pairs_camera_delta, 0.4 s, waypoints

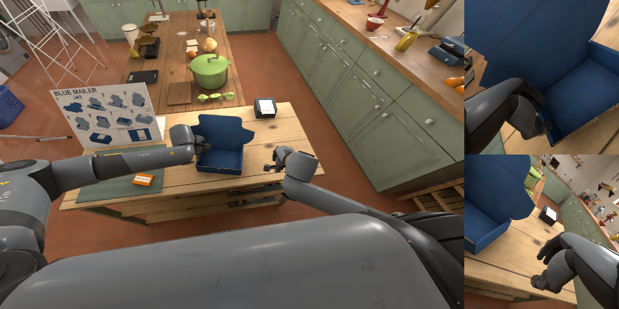R 187 41 647, 1 52 85, 10 -85 52, 33, tips 17 22 124, 26 71 124, 6 72 125, -15 72 121. L -150 -1 739, -2 69 72, -10 71 -69, 30, tips 17 -22 123, 26 -72 124, 6 -65 121, -15 -72 121. Head -8 59. Camera 1493, 0 -52 -85

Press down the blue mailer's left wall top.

R: position x=-1 y=-1 z=+1 rotation rx=-0.1 ry=+0.0 rz=+0.0 grip=+1 thumb thumb_x=+0 thumb_y=+0 thumb_z=-1 index index_x=+0 index_y=+0 index_z=+0 middle middle_x=+0 middle_y=+0 middle_z=+0 ring ring_x=+0 ring_y=+0 ring_z=+0 | L: position x=-2 y=+8 z=+2 rotation rx=-1.5 ry=+0.1 rz=-0.7 grip=+9 thumb thumb_x=+0 thumb_y=+0 thumb_z=+0 index index_x=+0 index_y=+0 index_z=+0 middle middle_x=+0 middle_y=-17 middle_z=+8 ring ring_x=+0 ring_y=+0 ring_z=+0
